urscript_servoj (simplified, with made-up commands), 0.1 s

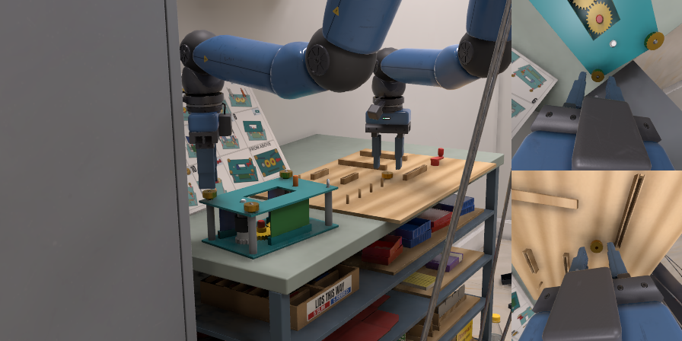R joints 36 6 82 0 -88 42, 398 -442 46, 0 0 -100, -98 -22 0, 39. L joints -18 20 75 0 -96 -133, 537 71 119, 0 0 -100, -50 87 0, 39. Torso joints 833. Base. Camera -204 1116 451, 51 -83 -24, -86 -51 -4
right: servoj([0.6221, 0.1038, 1.4239, 0.0036, -1.5276, 0.7316])
right: rq_move(150)
left: servoj([-0.3070, 0.3516, 1.3144, -0.0011, -1.6686, -2.3138])
left: rq_move(150)
set_torso([0.833])
set_base([0.000, 0.000, 0.0000])

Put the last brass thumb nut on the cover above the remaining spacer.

right: servoj([0.6223, 0.1068, 1.4092, 0.0039, -1.5164, 0.7317])
left: servoj([-0.3073, 0.3522, 1.3134, -0.0012, -1.6683, -2.3135])
set_base([0.000, 0.000, 0.0001])
